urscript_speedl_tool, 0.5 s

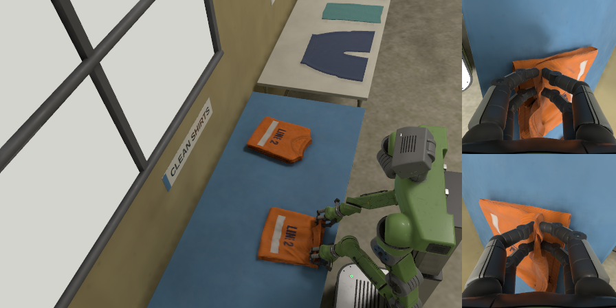R 224 1847 1054, -59 79 16, 76 62 -21, 0, tips 19 -9 144, 18 7 143, -18 8 144, -18 -8 145. L 166 1846 844, -59 79 16, -76 -62 21, 1, tips 18 9 144, 18 -7 143, -18 -9 143, -18 8 144. Base. Camera 2710, -10 76 64, 99 13 0

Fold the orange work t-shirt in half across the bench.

speedl(in_tool([0.000, 0.007, 0.004, -0.33, 0.01, 0.01]), a=5) # right
rq_move(255) # right
set_thumb([0.002, -0.062, 0.037]) # right
set_index([0.000, 0.080, 0.056]) # right
set_middle([0.000, 0.080, 0.057]) # right
set_ring([0.000, -0.082, 0.060]) # right
speedl(in_tool([0.000, -0.007, 0.004, 0.33, 0.01, 0.01]), a=5) # left
rq_move(255) # left
set_thumb([0.000, 0.060, 0.036]) # left
set_index([0.000, -0.077, 0.053]) # left
set_middle([0.000, -0.078, 0.055]) # left
set_ring([0.000, 0.079, 0.056]) # left
set_base([0.000, 0.000, 0.000])
